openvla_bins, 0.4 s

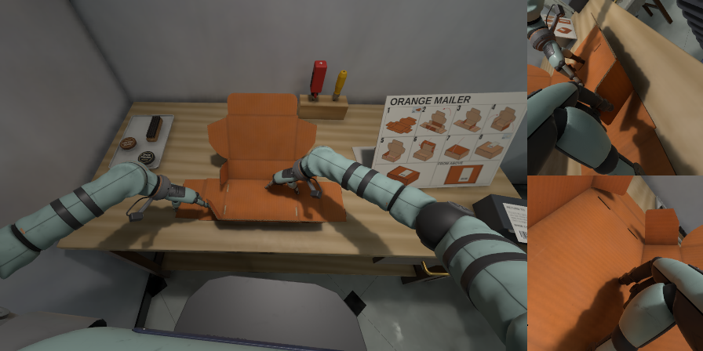R 61 47 742, 1 52 85, -98 -17 12, 64, tips 13 -13 102, 13 91 103, 5 36 63. L -212 95 663, -1 50 87, -99 10 -7, 60, tips 13 11 103, 13 -87 105, 5 -37 63. Base. Head 5 52. Camera 655, -1 -55 -83

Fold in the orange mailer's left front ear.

128 128 128 128 128 128 157 128 130 129 128 127 128 128 128 128 168 125 134 118 148 118 194 128 128 128 128 127 128 128 128 128 128 128 128 128 128
